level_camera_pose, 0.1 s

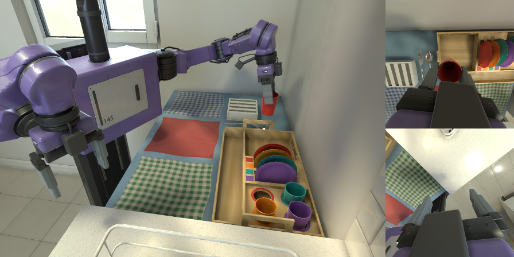R -235 338 364, 0 100 0, -65 0 -76, 94. L 262 370 775, 22 97 -9, -37 0 -93, 52. Base. Camera 1405, -1 54 84, 100 2 0
R441585341500600500435500424094 L565592444522597491463500407052 B500500500

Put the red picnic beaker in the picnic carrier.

L563592434520597486446500416048
